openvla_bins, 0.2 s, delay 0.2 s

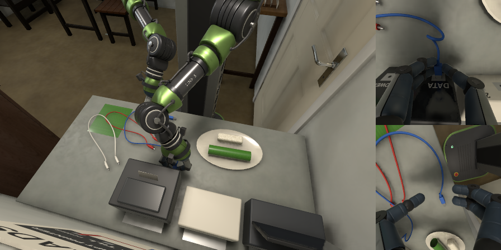R -124 -82 741, 0 56 83, 54 -70 47, 46, tips 0 -32 130, 12 31 131, -12 31 131. L -44 145 610, -7 64 76, 93 32 -18, 8, tips 0 13 145, 12 -11 146, -12 -12 147. Base. Camera 635, 0 -55 -83

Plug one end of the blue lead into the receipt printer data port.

128 128 128 128 128 128 92 128 128 128 128 128 128 128 128 128 127 131 127 129 129 129 0 128 128 128 128 128 128 128 128 128 128 128 128
